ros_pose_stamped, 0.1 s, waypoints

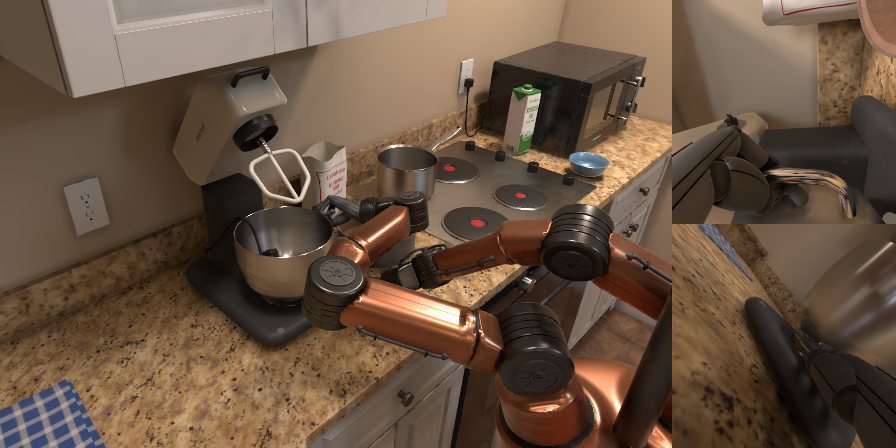R 271 466 912, 2 41 -91, 7 91 41, 25, tips 47 87 63, 22 120 81, 3 129 85, -15 121 82. L 396 533 1057, -20 78 -59, -71 -53 -47, 0, tips 11 -50 93, 19 -19 92, 5 -45 58, -9 -37 46. Camera -582 467 1670, 85 2 -53, 2 -100 0
right_pose: {position: {x: 0.2714, y: 0.4664, z: 0.9123}, orientation: {x: 0.037, y: 0.977, z: 0.210, w: 0.001}}
right_gripper: {position: 0.0252}
right_thumb: {thumb_x: 0.0468, thumb_y: 0.0870, thumb_z: 0.0629}
right_index: {index_x: 0.0225, index_y: 0.1203, index_z: 0.0812}
right_middle: {middle_x: 0.0031, middle_y: 0.1293, middle_z: 0.0847}
right_ring: {ring_x: -0.0151, ring_y: 0.1213, ring_z: 0.0818}
left_pose: {position: {x: 0.3957, y: 0.5326, z: 1.0568}, orientation: {x: -0.836, y: 0.310, z: 0.256, w: 0.374}}
left_gripper: {position: 0.0000}
left_thumb: {thumb_x: 0.0112, thumb_y: -0.0504, thumb_z: 0.0934}
left_index: {index_x: 0.0186, index_y: -0.0190, index_z: 0.0923}
left_middle: {middle_x: 0.0050, middle_y: -0.0448, middle_z: 0.0575}
left_ring: {ring_x: -0.0087, ring_y: -0.0366, ring_z: 0.0461}

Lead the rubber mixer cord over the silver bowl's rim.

right_pose: {position: {x: 0.2711, y: 0.4672, z: 0.9127}, orientation: {x: 0.041, y: 0.977, z: 0.210, w: 0.000}}
right_gripper: {position: 0.0268}
right_thumb: {thumb_x: 0.0474, thumb_y: 0.0870, thumb_z: 0.0628}
right_index: {index_x: 0.0225, index_y: 0.1209, index_z: 0.0807}
right_middle: {middle_x: 0.0023, middle_y: 0.1305, middle_z: 0.0831}
right_ring: {ring_x: -0.0151, ring_y: 0.1214, ring_z: 0.0817}
left_pose: {position: {x: 0.3964, y: 0.5327, z: 1.0565}, orientation: {x: -0.835, y: 0.310, z: 0.258, w: 0.375}}
left_thumb: {thumb_x: 0.0162, thumb_y: -0.0615, thumb_z: 0.0863}
left_index: {index_x: 0.0217, index_y: -0.0062, index_z: 0.0794}
left_middle: {middle_x: 0.0054, middle_y: -0.0411, middle_z: 0.0569}
left_ring: {ring_x: -0.0085, ring_y: -0.0363, ring_z: 0.0471}
